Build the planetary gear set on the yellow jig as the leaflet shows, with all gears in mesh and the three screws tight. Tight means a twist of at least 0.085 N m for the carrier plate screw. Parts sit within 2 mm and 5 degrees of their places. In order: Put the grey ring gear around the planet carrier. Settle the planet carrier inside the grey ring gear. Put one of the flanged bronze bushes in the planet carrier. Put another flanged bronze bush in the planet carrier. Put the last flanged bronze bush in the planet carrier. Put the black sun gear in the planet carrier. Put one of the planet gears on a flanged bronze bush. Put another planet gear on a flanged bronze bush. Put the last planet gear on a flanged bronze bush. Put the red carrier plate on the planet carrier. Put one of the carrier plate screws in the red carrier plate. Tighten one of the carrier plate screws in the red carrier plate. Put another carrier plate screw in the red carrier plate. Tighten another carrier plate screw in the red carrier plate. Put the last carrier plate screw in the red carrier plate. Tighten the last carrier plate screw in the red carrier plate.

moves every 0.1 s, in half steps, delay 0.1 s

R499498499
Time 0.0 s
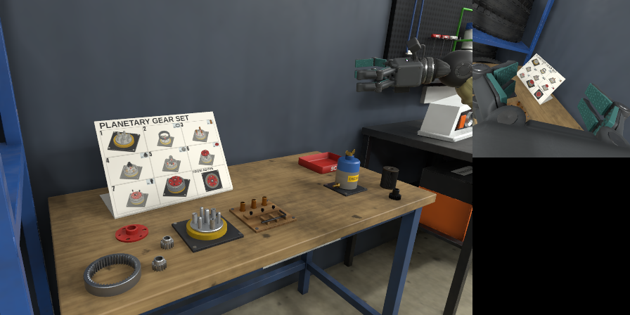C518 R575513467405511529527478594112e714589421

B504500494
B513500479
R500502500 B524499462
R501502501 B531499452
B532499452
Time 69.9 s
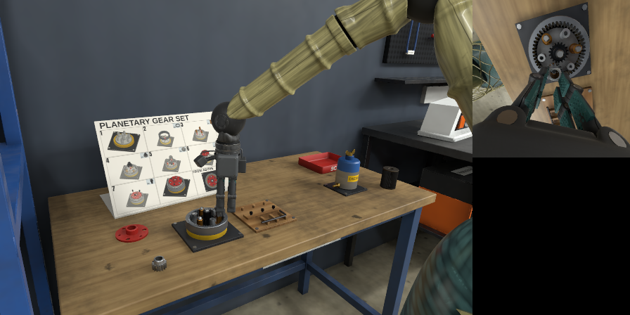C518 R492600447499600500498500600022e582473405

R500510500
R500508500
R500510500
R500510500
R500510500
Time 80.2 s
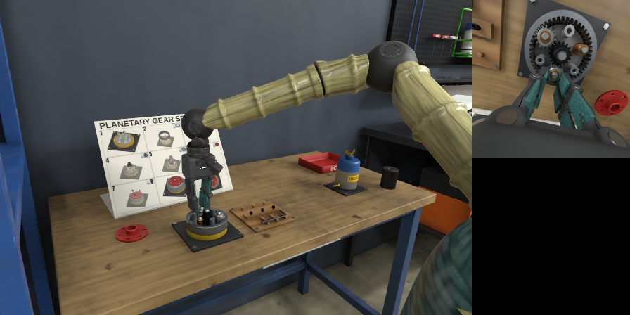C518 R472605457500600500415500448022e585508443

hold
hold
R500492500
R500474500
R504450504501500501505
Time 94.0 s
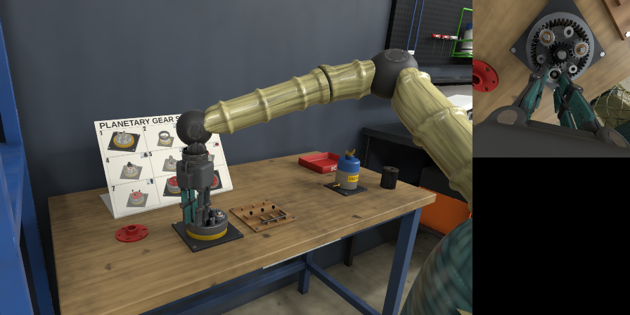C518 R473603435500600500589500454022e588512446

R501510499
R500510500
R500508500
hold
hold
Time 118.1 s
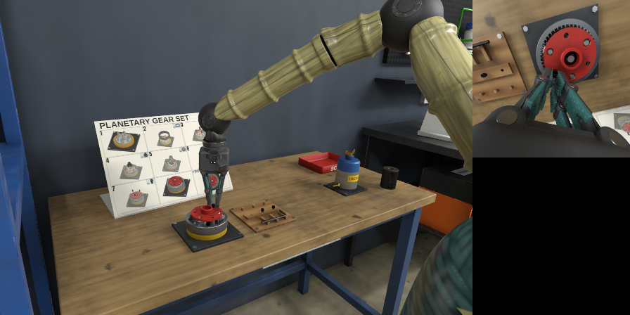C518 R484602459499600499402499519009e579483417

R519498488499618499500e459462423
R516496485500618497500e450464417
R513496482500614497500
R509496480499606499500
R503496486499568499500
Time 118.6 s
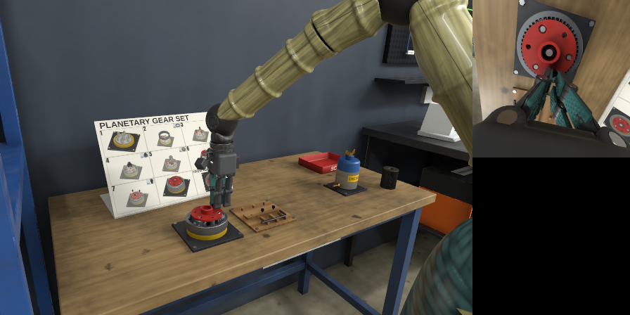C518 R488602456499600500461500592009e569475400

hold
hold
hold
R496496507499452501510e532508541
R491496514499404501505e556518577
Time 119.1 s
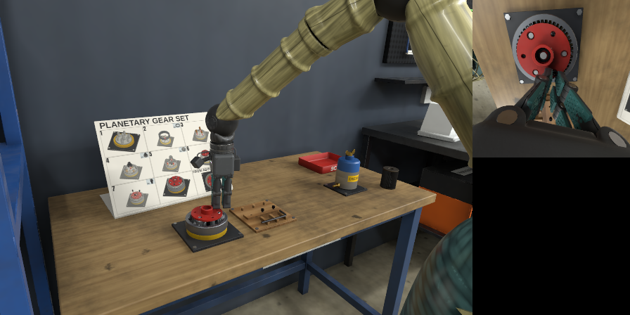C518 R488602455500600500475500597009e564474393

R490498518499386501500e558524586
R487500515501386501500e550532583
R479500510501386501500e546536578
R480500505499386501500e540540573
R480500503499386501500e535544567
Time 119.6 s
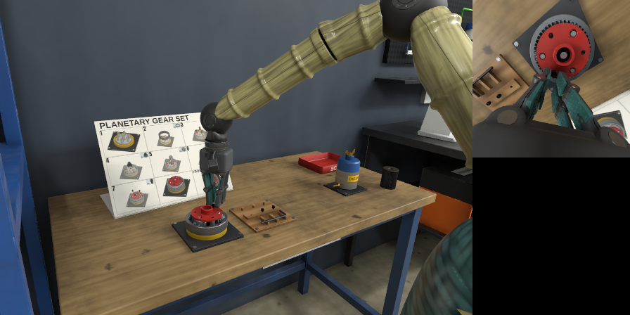C518 R484601458500600500403500524014e578481414

R483500500500402500486e528538554
R499500499500484500500e504506510
R513500499500570500500
R520500497500608500500e471460439
R520498492501616499500e466460430
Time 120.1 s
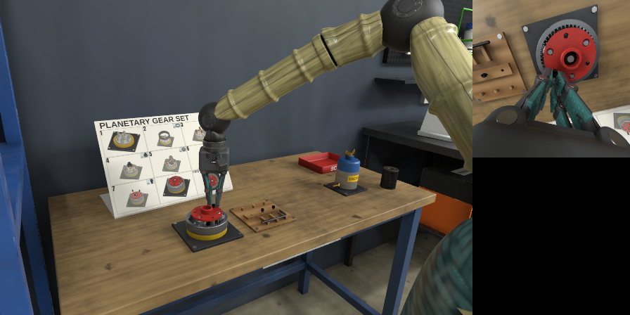C518 R484602459499600499402499519009e580483418

R519498488500618497500
R516498485499616499500
R513498482499614499500e446470416
R509498483500600497510e450478426
R500498494500520497505
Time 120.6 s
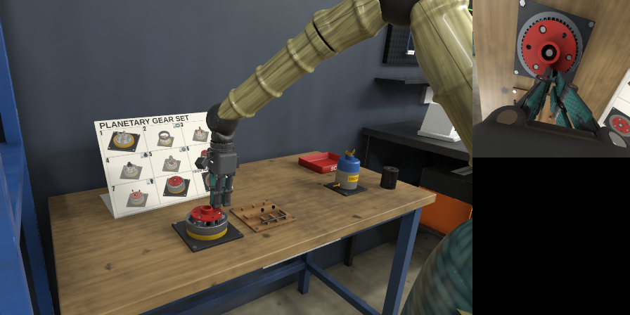C518 R488602456499600499460500592009e570475400

R493498510499432499500
R493500521500394500500e550526580
R488502517500386500500e551534584
R480498508500386500500e543538578
R479500504500386500500e537540573
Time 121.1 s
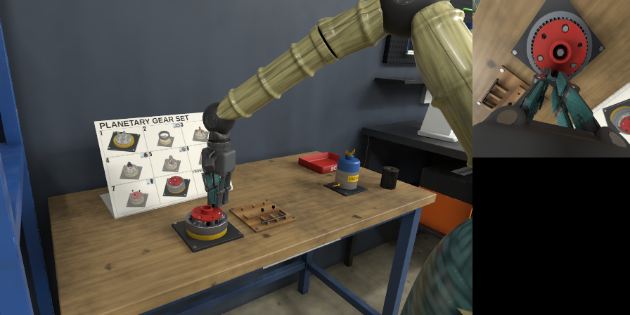C518 R485601458500600499410500544014e576479410

R480502503499386501500e535542567
R483500500499402501486e528538554
R497498500500484500500e506506509
R513498499500570500500
R520498497500608500500e471458439
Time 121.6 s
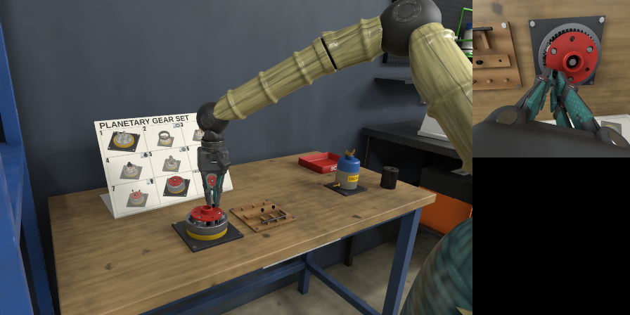C518 R482601459500600499401500487009e582487424

R520498492501616499500e464458429
R520498489500616497500
R516498485500616497500
R513498482500616497500e445470414
R509498483499600499510
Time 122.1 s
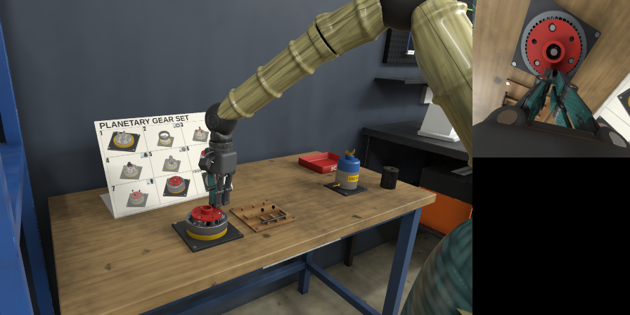C518 R487602457499600500442500582009e573477405

R501498496499518499505
R493498510500432500500
R490500518500394500500e550526580
R487502515500386500500e551534584
R481500510500386500500e543538578
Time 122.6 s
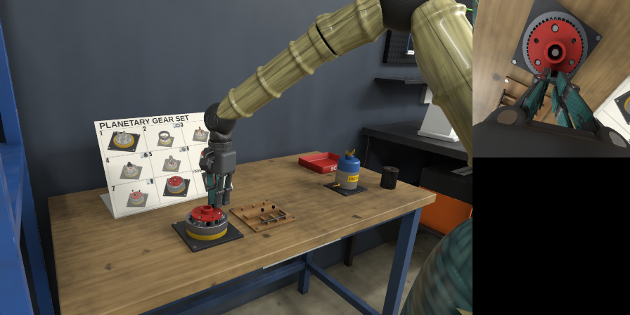C518 R486601458500600499422500563014e573477406

R480500505500386500500e537540573
R480500503500386500500e535542567
R483500500499402501486e528538554
R496500499499484501500e506506509
R511500500500570500500
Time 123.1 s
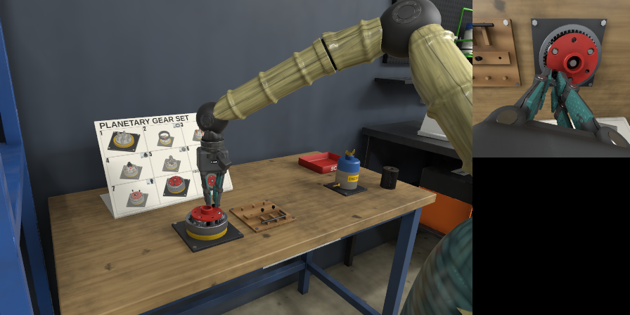C518 R482601459500600498402500479009e583487424

R520498497501608499500e473458437
R521498493501616499500e467458429
R520498489500616497500e459460423
R516498485500616497500e452464419
R513498482500614497500e446468416
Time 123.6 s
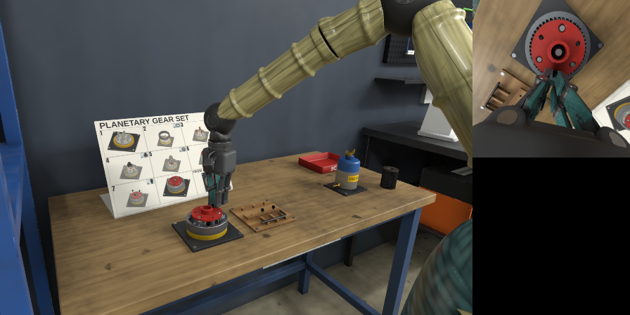C518 R486602457499600499426500568009e576479410

R509498483499598499510e450478426
R501498496499518499505e489496486
R493498510500430497500
R491502520500392500500e549528578
R487502515500386500500e551536584
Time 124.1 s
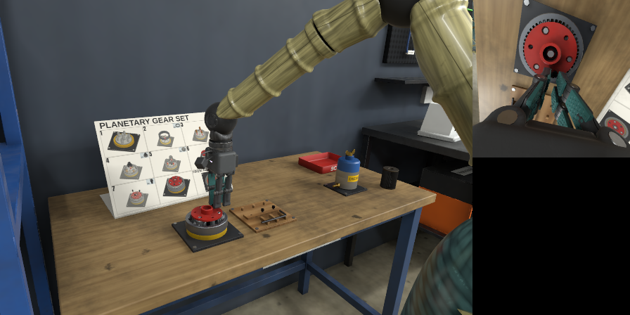C518 R487602457500600499429501571014e573477406

R481498510500386500500e544538580
R480498505500386500500e537540573
R479502501499386501500e533544565
R482502498499402501486e526540553
R497500500501484501500e507506510
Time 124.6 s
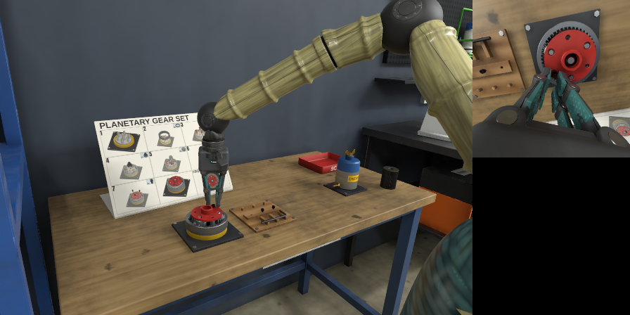C518 R481602459500600499403500474014e583488425

R511498500500570500500
R520498497500608500500
R520498492501616499500e466456427
R519496488500616497500
R516496485499616499500
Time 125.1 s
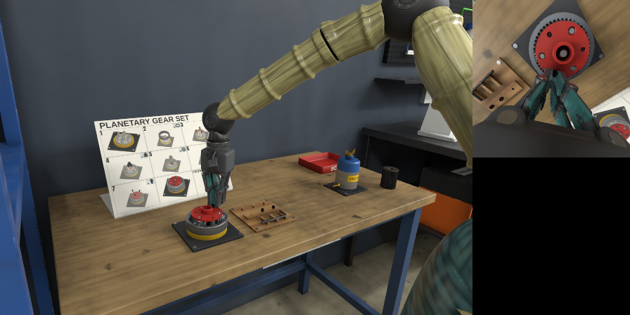C518 R486602458499600499413499550009e578481414

R513496482499616499500e446468416
R507496482500598497510e450478429
R501496496500516497505e492496489
R493496510499432499500
R491502520497394500500
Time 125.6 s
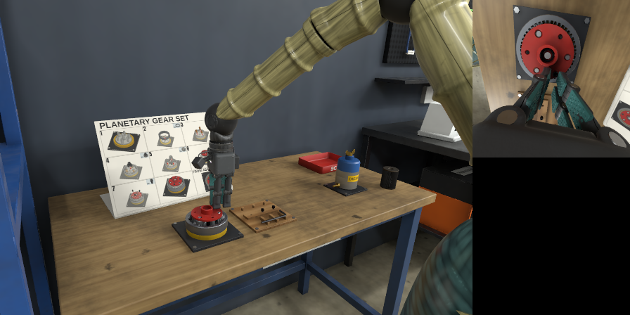C518 R487601455500600500455500589014e568474398

R487502515499386501500e550536583
R480500508501386501500e547540580
R480500505501386501500e537542573
R480500503500386500500e532544567
R482500498500394500500e526542558
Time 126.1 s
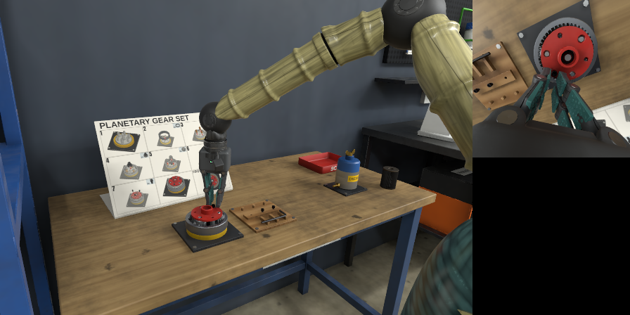C518 R483601459500600499400500502014e581484419

R489500497500434500500
R496500499
hold
hold
R510500502499548501486
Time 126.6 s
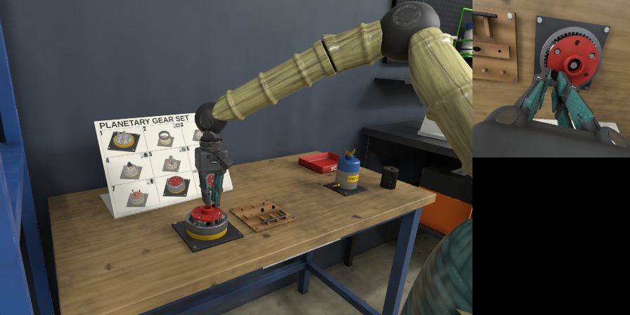C518 R481601458500600500407500463014e584490427

R517500500500596500500e479462450
R520496497501614499500e470456437
R520496492499616499500e466456430
R517496489499614499500e460460425
R516496485500614497500e453464420
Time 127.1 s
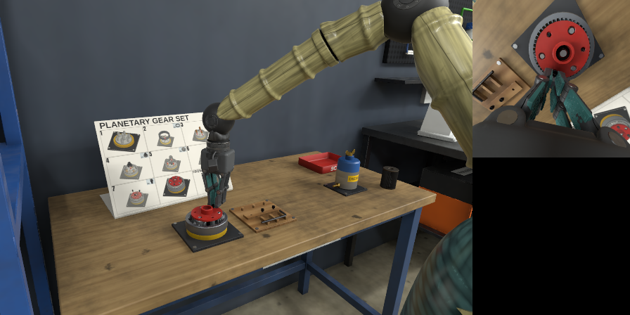C518 R486602458499600499414500551009e578481415

R513494482500614497500e449468416
R507494482499598499510e453478426
R500494494499516499505e492496486
R493496510500430500500
R491502520500392500500e548528581
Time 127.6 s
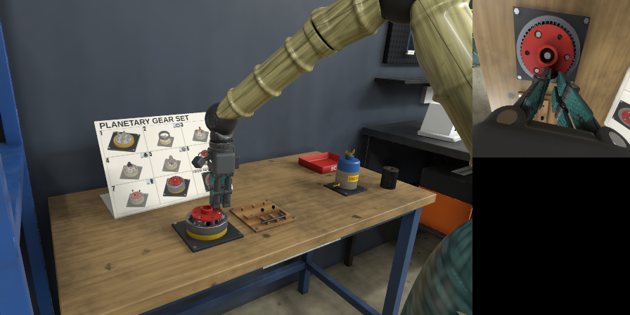C518 R487601456500600500447500585014e571476402

R487504515500384500500e550536585
R481500510500386500500e544540580
R480500505500386500500e537542573
R480500503499386501500e532544567
R482500498499402501486e525540554
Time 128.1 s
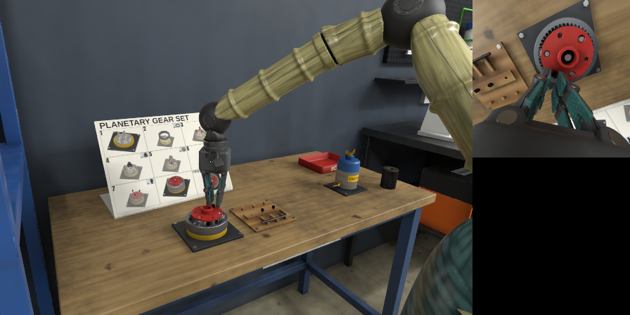C518 R483601459500600499400500502014e581484420

R496500499500482500500e504508510
R511500500500570500500
R520500497501608499500e473456437
R521500493501616499500e466456430
R519498490500616497500e459458423
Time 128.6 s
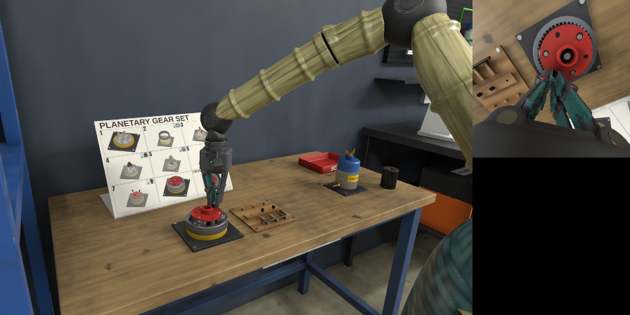C518 R484601458499600499405500530008e581484419

R517498486500614497500e452464419
R513498482500614497500e447468414
R509498483500598497510e450478426
R501498496500516497506e489496486
R494500511500430500500
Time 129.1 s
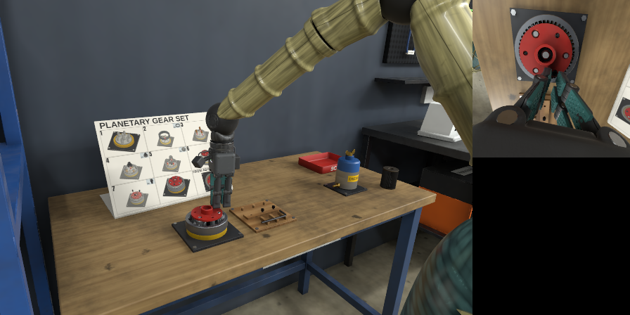C518 R488601455500600500469500595017e569474398

R491502520500392500500
R487502515500386500500e547536580
R480500508500386500500e546542581
R480500505500386500500e539544574
R480500503500386500500e532544567
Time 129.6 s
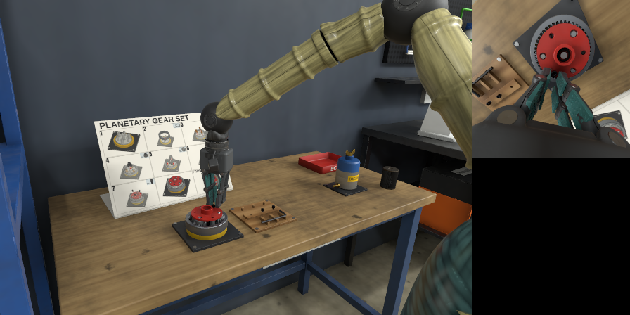C518 R484601458500600499403500524014e579482416

R482500498500402500486
R496500499500484500500
R511500500499570501500e486472466
R520500497500608500500e475458443
R520498495501616499500e467456429
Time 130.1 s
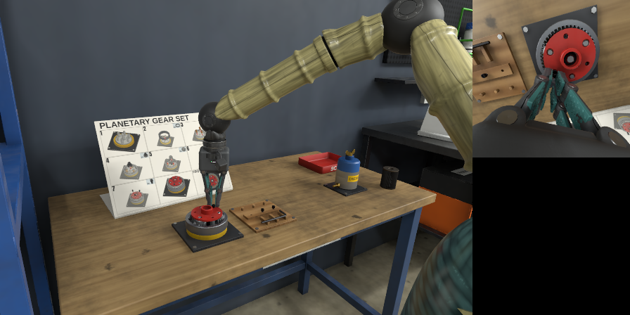C518 R483601459499600499400499508009e582486423

R519498490500616497500e459460423
R516498485500616497500e452462419
R513498482500614497500e449466416
R509498483500598497510
R501498496499516499505
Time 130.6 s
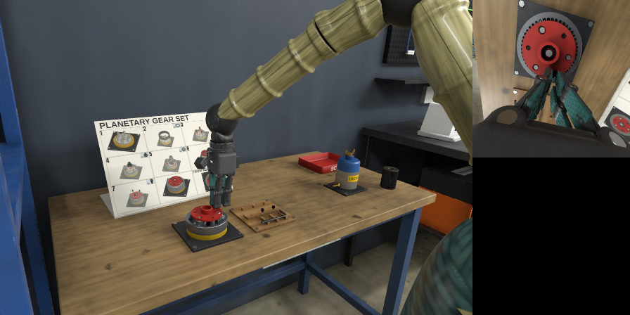C518 R488602456499600500461500592009e571475402

R494498511500430500500e533516551
R491502520500392500500e550530580
R487502515500386500500e547536583
R480500508500386500500e541540577
R480500505500386500500e536542571
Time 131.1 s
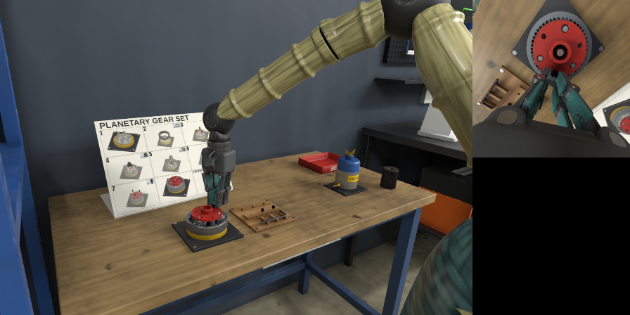C518 R484601458500600499406500534014e579482416

R480500503500386500500e532544567
R482500498499402501486e525538554
R496500499500482500500e506508509
R511500500500570500500
R520500497500610500500
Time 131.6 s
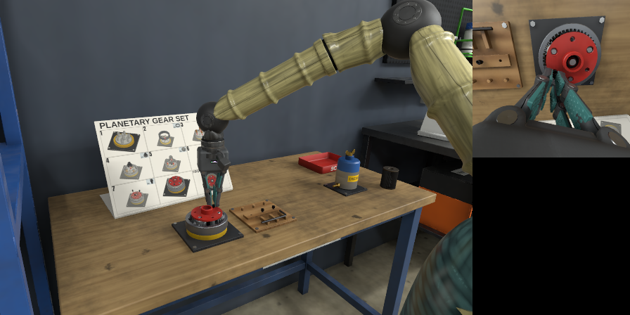C518 R482601459500600499401500487008e584488426

R521500493501616499500e466454430
R520498489500616497500e461458426
R516498485500614497500e453462420
R513498482500614497500e446468416
R509498483500598497510e450476426
